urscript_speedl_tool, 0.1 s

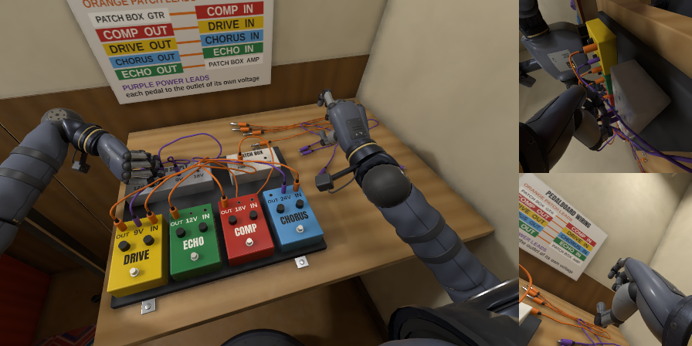R 141 314 453, -24 50 83, -13 -86 49, 34, tips 15 13 110, 15 81 111, 7 43 74, -10 40 66, -22 39 60. L -218 390 360, 85 43 32, -36 1 93, 0, tips 17 -36 106, 19 -55 109, 7 -45 63, -10 -43 56, -22 -42 50. Base. Head -16 48. Camera 475, 0 74 67, 100 0 0

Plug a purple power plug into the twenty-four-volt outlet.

speedl(in_tool([0.000, 0.000, 0.000, 0.00, 0.00, 0.00]), a=5) # right
rq_move(165) # right
set_thumb([0.000, 0.000, 0.000]) # right
set_index([0.000, 0.000, 0.000]) # right
set_middle([0.000, 0.000, 0.000]) # right
set_ring([0.000, 0.000, 0.000]) # right
set_little([0.000, 0.000, 0.000]) # right
speedl(in_tool([0.008, 0.001, -0.002, 0.00, 0.00, 0.00]), a=5) # left
rq_move(255) # left
set_thumb([0.000, 0.000, 0.000]) # left
set_index([0.000, 0.000, 0.000]) # left
set_middle([0.000, 0.000, 0.000]) # left
set_ring([0.000, 0.000, 0.000]) # left
set_little([0.000, 0.000, 0.000]) # left
set_base([0.000, 0.000, 0.00])
set_head([0.00, 0.00])
